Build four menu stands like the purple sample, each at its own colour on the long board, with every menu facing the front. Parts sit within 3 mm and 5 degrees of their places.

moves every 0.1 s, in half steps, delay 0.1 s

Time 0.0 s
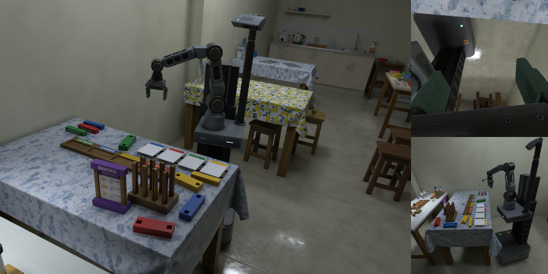C525 R438637677500600500402500518094e517564692

hold
R500494500
R500480500e500482500
R500464500e500464500
R500450500e500454500
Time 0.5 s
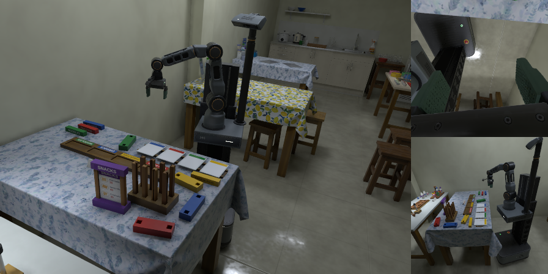C525 R438634677500600500402500518094e518563692

R500448500e502456501
R500454500e502458501
R500460500e500458500
R500468500e497458500
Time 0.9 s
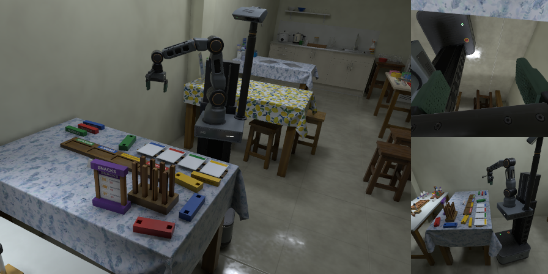C525 R438623677500600500402500518094e518553692

R500484500e496470499
R500496500
hold
hold
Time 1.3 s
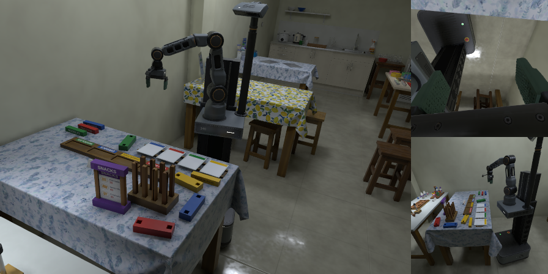C525 R438620677500600500402500518094e517547692

hold
hold
B494500500
B483500500
B468500500
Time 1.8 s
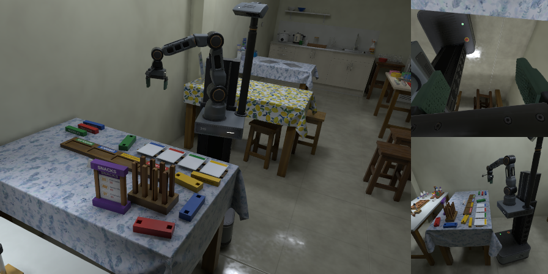C525 R438620677500600500402500518094e518547693

B456500500
B447500500
B440500500
B435500500
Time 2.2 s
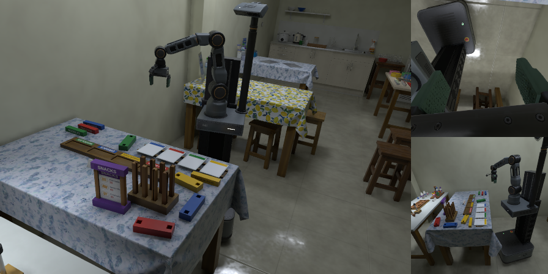C525 R441620694500600500402500518094e521547709

B435500500
B438500500
B444500500
B452500500
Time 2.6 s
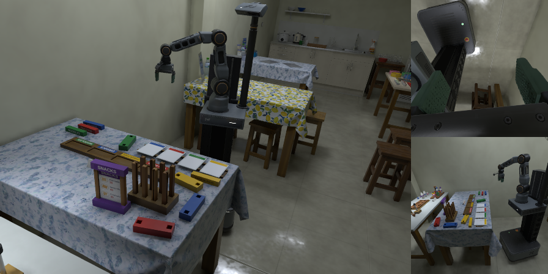C525 R446620721500600499402500518094e525547735

B463500500
B477500500
B490500500
B499500495
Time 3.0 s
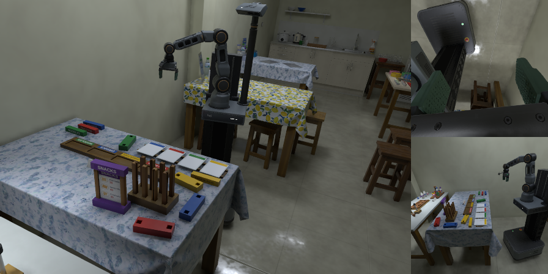C525 R449620737500600499402500518094e528547751

B504500484
B507500470
R499500502 B510500458
B512499449
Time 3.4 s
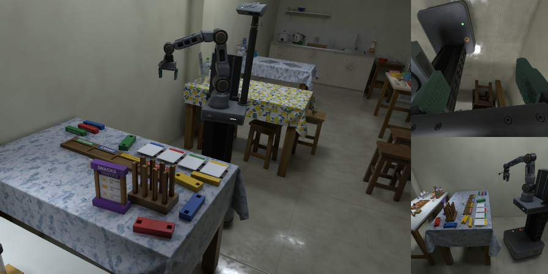C525 R447620740500600500402500522094e527547751

B514499440
B515499432
B517499426
R499500502 B518499422
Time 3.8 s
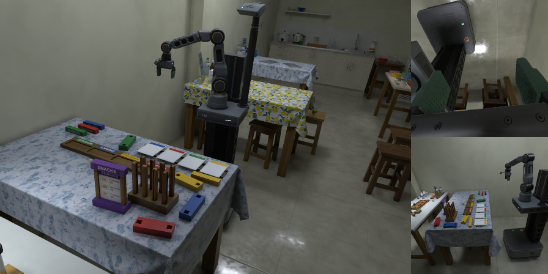C525 R442620751500600500407500538094e523547748

B519498418
R500500500 B518498418
B518498418
B518498424
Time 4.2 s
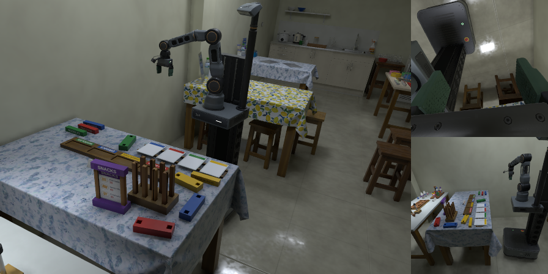C525 R439620768499600500419500558094e517547746

B517498428
B515499435
B513499442
B511499452
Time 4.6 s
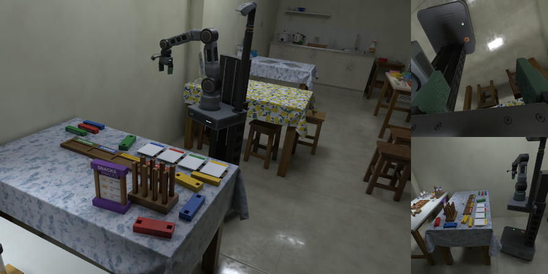C525 R439620784499600500435500576094e509547745

B509499462
B506499473
R500500498 B503499484
B503499497
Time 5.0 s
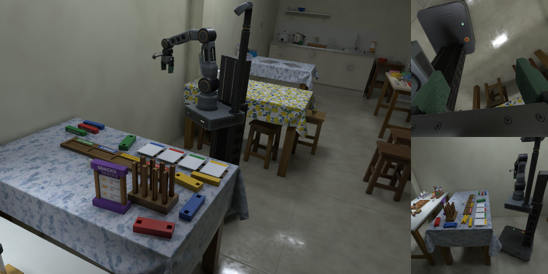C525 R440620791499600500442500582094e507547745

B510500512
B521500528
R496500496 B533501545
R496500496 B542502559
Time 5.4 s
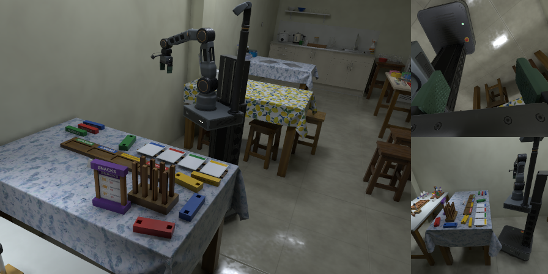C525 R434620784499600500440500580094e501547740

R498500496 B550503570
B556504576
B559504579
B559505579
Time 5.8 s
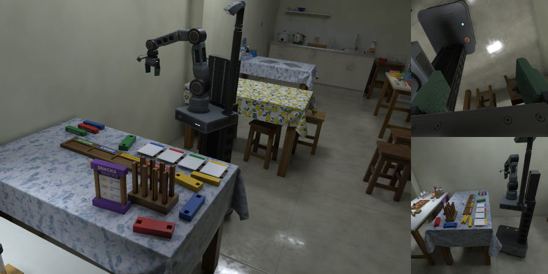C525 R412620751499600500425500567094e486547720

B557505576
B551504567
B544503556
B534502543
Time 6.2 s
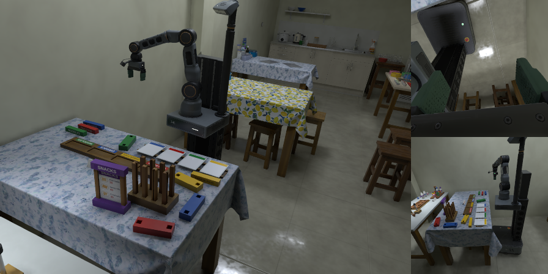C525 R397620716500600500414500551094e477547702

B524502530
B512501513
R500500504
hold
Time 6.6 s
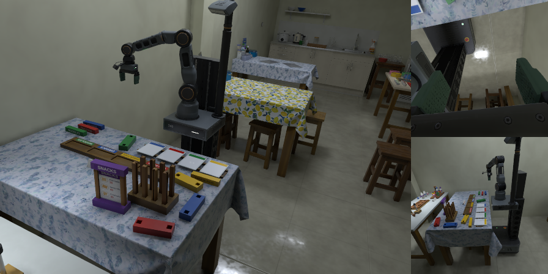C525 R392620697500600500410500543094e473547691

hold
hold
hold
hold
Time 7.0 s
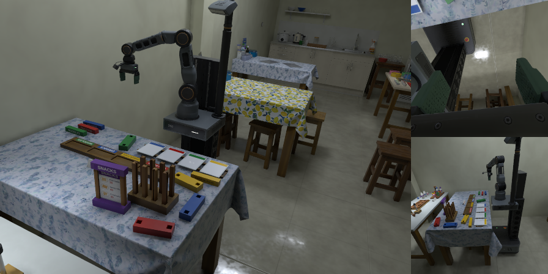C525 R392620698500600500410500543094e473547691

R500516489503498499477 B500500500
R502536475505494498500
R505562458508492497500
R506582444510488498500
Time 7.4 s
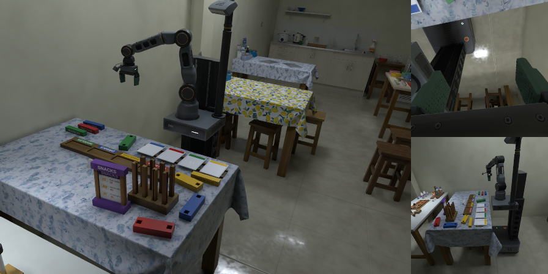C525 R393624696500600501409500542094e472547691

R505594437512486497500
R506596435512486497500
R506596435512488497500
R508594436512488497500
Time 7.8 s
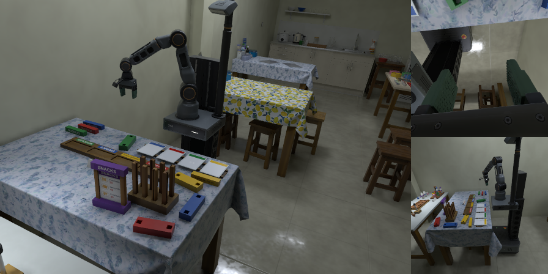C525 R394642684502599510406499533071e464549688

R508596436512486497500
R505596437512486497500
R505596437512486497500
R506594435512486497500
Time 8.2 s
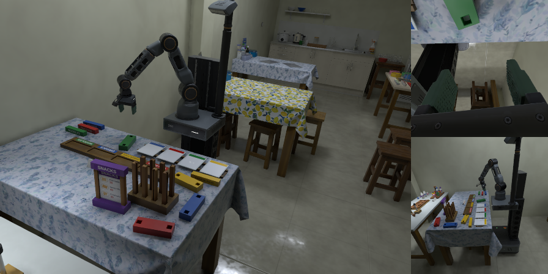C525 R395663670504598520403499524071e451555679

R507590438510488498500
R506582444510488498500
R504562460507492499500
R502540475504494500500
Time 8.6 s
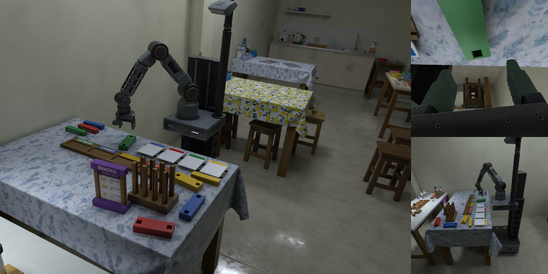C525 R396681658504596529401500515071e439566667

R501518487
hold
hold
hold
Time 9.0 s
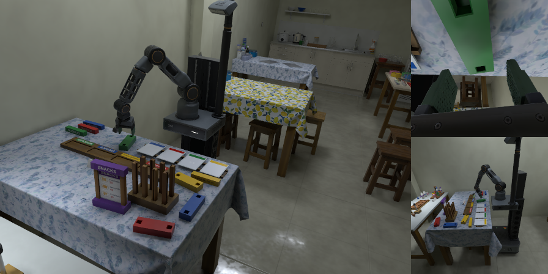C525 R397687654503595531401500512071e436570663

hold
R502516501
R506536501499500497500
R506554501
R503558499
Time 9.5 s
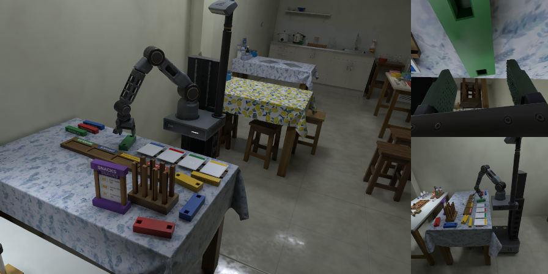C525 R397690654504595530401500513071e434572662

R503550499
R503538499500500500460
R500522500500500500460
R500512500500500500460
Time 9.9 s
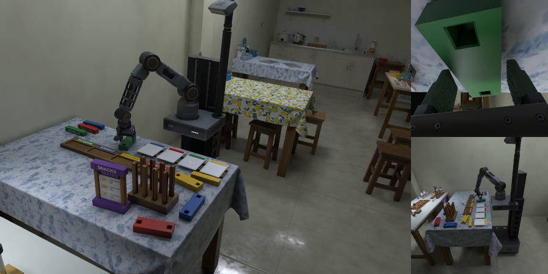C525 R398701654505595530401501513071e430579659

hold
R500500500500500500460
R500498500500500500460
R500500500500500500490
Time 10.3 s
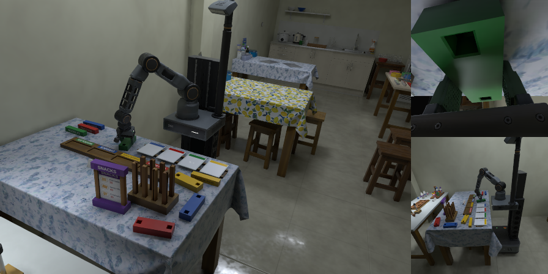C525 R398702654505595530401501513055e429580658

R500500500500500500490
R500498500500500500490
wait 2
R500500500
R500498500
R500484500
R500466500500498500500
R496448500500490500500
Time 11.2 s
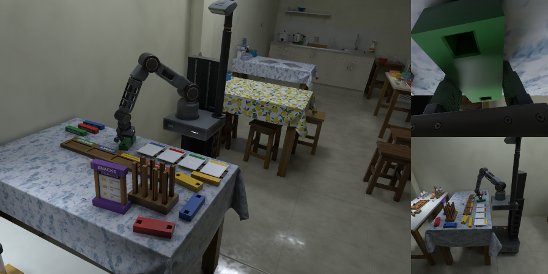C525 R398701654505595530401501513055e429579659

R487436499500478500500
R470432500500470500500
R450434500500464500500
R429446503500462500500
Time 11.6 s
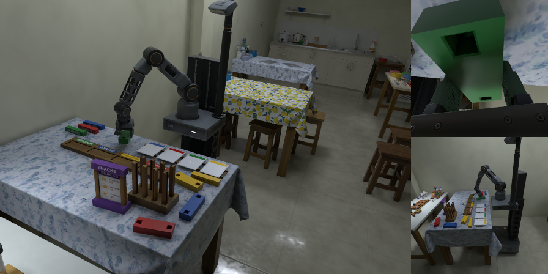C525 R395689654500595531400501499055e435571662

R419462502500462500500
R410478501500462500500
R407490500499462502500
R407498500499462502500
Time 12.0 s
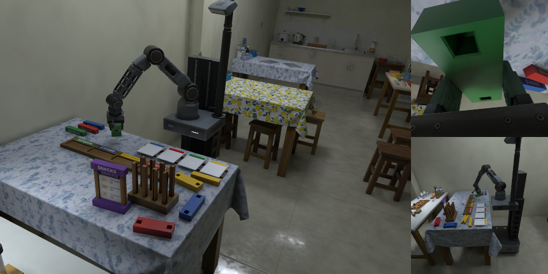C525 R379680654492595529404501471055e434571665

R406504501500460500500
R409510500500460500500
R409514500499462502500
R409516499499462502500
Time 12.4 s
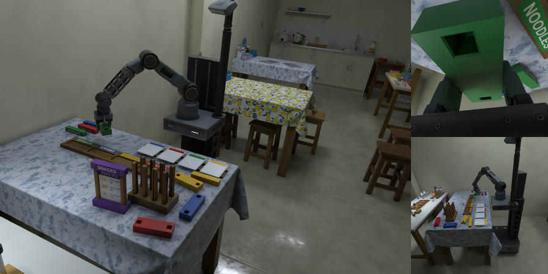C525 R359681655485595526416501446055e426579666

R409518500499460502500
R409522500499460502500
R411522499499462502500
R416522499499464502500
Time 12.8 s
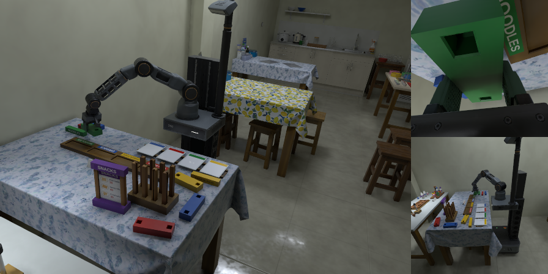C525 R340685655478595520435501424055e418591668

R425520498499468502500
R444516498500476500500
R466512499500484500500
R483506499
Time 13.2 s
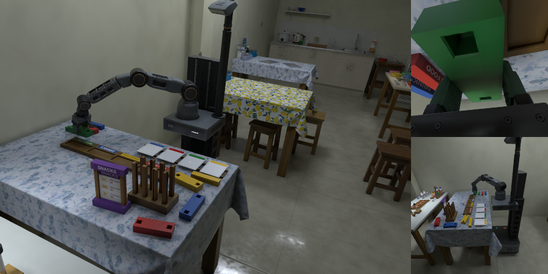C525 R325689654474595515453501412055e412606669

hold
hold
hold
R508498477
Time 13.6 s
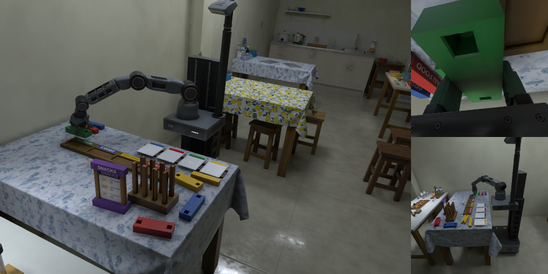C525 R322689654473595514456501410055e411609669

R515498454499498502500
R521500431
R525502421
R525510421
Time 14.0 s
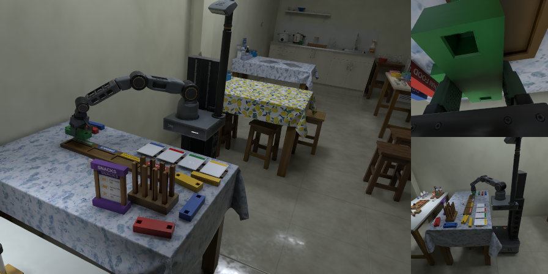C525 R326689644472595513457500410055e413609663

R521512431
R515516454
R508518475
R501518492
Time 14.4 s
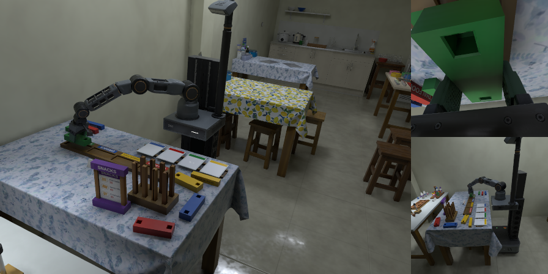C525 R329692632472595514457500410055e414612658

R501518498499500502500
R500516500
R502516501
R500516500
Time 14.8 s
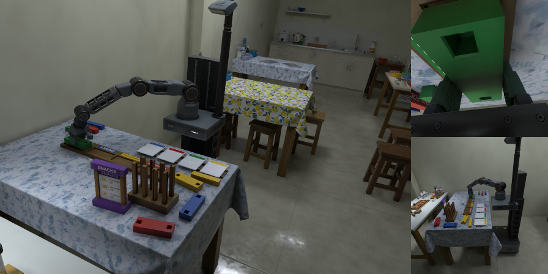C525 R330696631471595513457499410055e414616657

R500516500
hold
R500502500
hold
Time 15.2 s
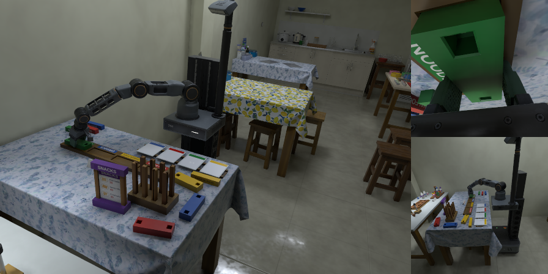C525 R330699631471595513457500410055e414617657

hold
R500502500500500500512
R500500500
hold
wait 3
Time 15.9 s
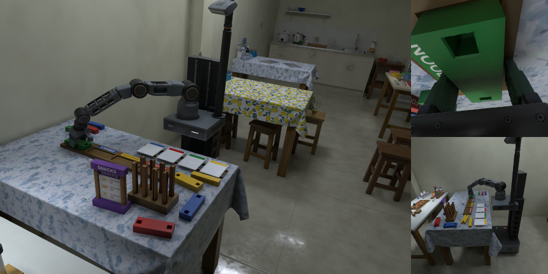C525 R330699631471595513457500410067e414617657

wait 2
R500484500
R500466500500500500504
R505456498500498500500
R516460494500496500500
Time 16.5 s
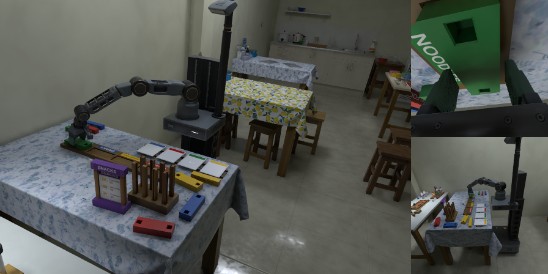C525 R330694631471595513457500410067e414615658

R541468480499488502500
R570476469498482504500
R593482459498478504500
R604486455498476504500
